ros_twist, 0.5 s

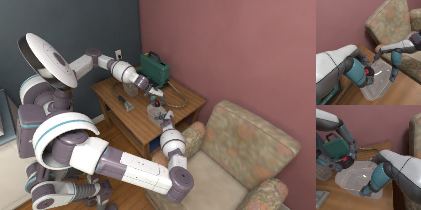R 721 -8 811, -5 79 -61, 100 6 0, 91, tips 22 3 155, 30 116 156, 6 114 155. L 717 40 903, -1 1 -100, -95 31 1, 37, tips 22 -28 153, 31 -84 154, 5 -86 154. Base. Camera 119 -726 1797, 45 57 -68, 79 -62 0

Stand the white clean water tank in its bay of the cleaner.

right_twist: {linear: {x: 0.000, y: 0.000, z: 0.000}, angular: {x: 0.00, y: 0.00, z: 0.00}}
right_gripper: {position: 0.076}
right_thumb: {thumb_x: 0.000, thumb_y: 0.000, thumb_z: 0.000}
right_index: {index_x: 0.000, index_y: 0.000, index_z: 0.000}
right_middle: {middle_x: 0.000, middle_y: 0.000, middle_z: 0.000}
left_twist: {linear: {x: -0.004, y: 0.003, z: -0.002}, angular: {x: 0.00, y: 0.00, z: -1.22}}
left_gripper: {position: 0.022}
left_thumb: {thumb_x: 0.000, thumb_y: 0.000, thumb_z: 0.000}
left_index: {index_x: 0.000, index_y: 0.000, index_z: 0.000}
left_middle: {middle_x: 0.000, middle_y: 0.000, middle_z: 0.000}
cmd_vel: {linear: {x: 0.000, y: 0.000}, angular: {z: 0.000}}
